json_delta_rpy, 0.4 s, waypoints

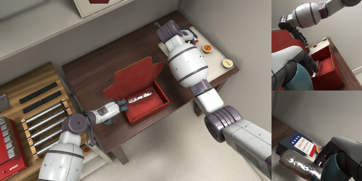R 762 -458 881, 1 -4 -100, 0 -100 4, 43, tips 21 26 153, 30 89 155, 6 90 154. L 619 15 837, 4 -36 -93, -14 92 -36, 62, tips 21 -17 153, 30 -99 155, 6 -100 154. Base. Camera 263 86 1754, 42 -20 -89, -51 -86 -5

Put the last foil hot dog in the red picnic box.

{"right": {"position": {"x": -2.7, "y": -0.7, "z": 8.0}, "rotation": {"roll": 0.1, "pitch": 0.3, "yaw": -0.1}, "grip": 0.24, "thumb": {"thumb_x": 0.9, "thumb_y": 15.4, "thumb_z": -2.9}, "index": {"index_x": -0.4, "index_y": -10.4, "index_z": -2.0}, "middle": {"middle_x": 0.2, "middle_y": -5.3, "middle_z": -1.1}}, "left": {"position": {"x": 0.0, "y": 1.4, "z": 0.3}, "rotation": {"roll": -0.6, "pitch": -0.2, "yaw": -0.2}, "grip": 0.53, "thumb": {"thumb_x": 0.1, "thumb_y": 0.4, "thumb_z": 0.0}, "index": {"index_x": 0.0, "index_y": -0.2, "index_z": 0.0}, "middle": {"middle_x": -0.2, "middle_y": 0.1, "middle_z": -0.5}}, "base": {"forward": 0.3, "left": 0.3, "turn_left": 0.1}}
